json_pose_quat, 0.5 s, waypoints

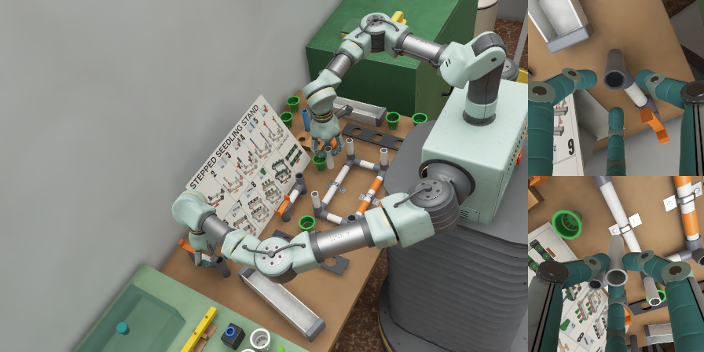R 448 -13 169, 0 0 -100, -55 84 0, 16, tips 0 -16 146, 14 8 146, -14 8 146. L 592 433 118, 0 0 -100, 9 100 0, 46, tips 0 31 147, 26 -15 147, -27 -15 147. Base. Camera -142 870 1329, 47 -46 -75, -83 -52 -20
{"right": {"position": [0.448, -0.013, 0.169], "rotation": [0.000, 0.286, -0.958, 0.002], "gripper": 0.016, "thumb": [0.000, -0.016, 0.146], "index": [0.014, 0.008, 0.146], "middle": [-0.014, 0.008, 0.146]}, "left": {"position": [0.592, 0.433, 0.118], "rotation": [0.002, -0.047, -0.999, 0.000], "gripper": 0.046, "thumb": [0.000, 0.031, 0.147], "index": [0.026, -0.015, 0.147], "middle": [-0.027, -0.015, 0.147]}, "base": [0.000, 0.000, 0.000]}

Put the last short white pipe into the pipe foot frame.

{"right": {"position": [0.325, 0.106, 0.159], "rotation": [0.001, 0.374, -0.927, 0.002], "gripper": 0.002, "thumb": [0.000, -0.002, 0.139], "index": [-0.003, -0.002, 0.136], "middle": [0.002, -0.002, 0.136]}, "left": {"position": [0.592, 0.432, 0.118], "index": [0.027, -0.015, 0.147]}}
